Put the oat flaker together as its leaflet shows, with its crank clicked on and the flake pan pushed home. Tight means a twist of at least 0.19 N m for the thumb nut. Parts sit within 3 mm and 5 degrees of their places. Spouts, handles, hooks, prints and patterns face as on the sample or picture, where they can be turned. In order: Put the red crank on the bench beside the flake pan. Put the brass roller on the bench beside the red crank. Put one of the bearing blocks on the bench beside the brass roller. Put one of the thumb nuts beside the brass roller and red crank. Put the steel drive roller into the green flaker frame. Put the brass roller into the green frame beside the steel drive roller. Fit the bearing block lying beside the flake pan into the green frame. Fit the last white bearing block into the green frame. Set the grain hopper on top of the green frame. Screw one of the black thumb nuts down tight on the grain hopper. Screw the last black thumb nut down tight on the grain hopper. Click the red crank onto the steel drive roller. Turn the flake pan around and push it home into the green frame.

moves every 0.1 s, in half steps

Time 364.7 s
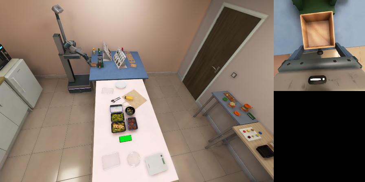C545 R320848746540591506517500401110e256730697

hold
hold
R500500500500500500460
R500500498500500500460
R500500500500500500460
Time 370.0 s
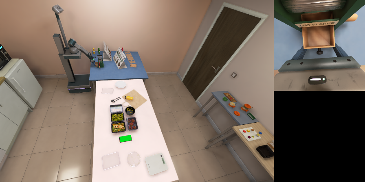C545 R340845749540591508521499402093e273723708

R510500502
R510500504
R512500503
R512500501
R512500501
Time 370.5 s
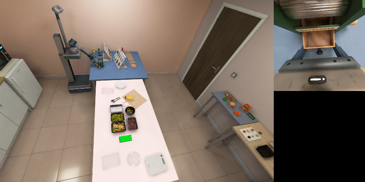C545 R343845749540591508521499402093e276723709

R510500502e508502504
R512500503e508502502
R512500501e508502504
R512500501e508500506
R510500502e508500506
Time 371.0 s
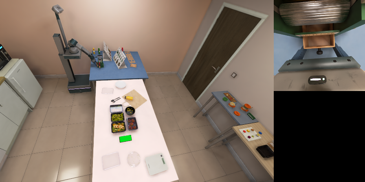C545 R346845750540591508521499402093e278724710

R510500504e510500508
R512500503e510500506
R512500503e510500506
R512500501e510500508
R512502501e508502506
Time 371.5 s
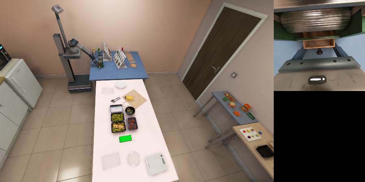C545 R349845751540591508521499402093e280724712

R512500501e510500508
R512502501e510502506
R512502501e510502506
R500500500500500500500
hold
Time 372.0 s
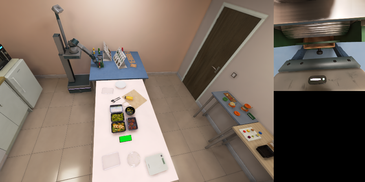C545 R351845751540591508521500402093e282724713

hold
hold
hold
hold
R500500498500500500516
R500502498
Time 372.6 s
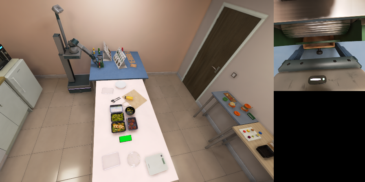C545 R351845751540591508521499402109e282723713

hold
hold
hold
R494486500
R486472499
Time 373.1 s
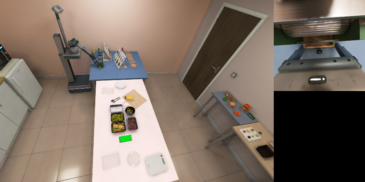C545 R350844751540591508521499402109e282723713

R476462495
R468460493
R456466490e458460504
R446474490e452470494
R439482489e447480486
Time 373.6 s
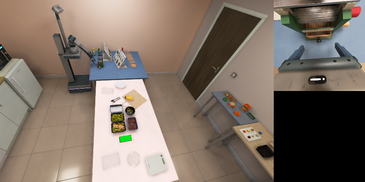C545 R339835749540591508521499402109e272712715

R441486488e449484486
R452490490e458488490
R464492494e468490493
R482496497e484494497
Re496498500
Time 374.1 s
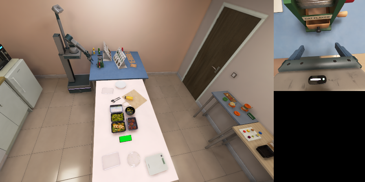C545 R330833747540591508521499402109e263709712

hold
hold
hold
hold
hold
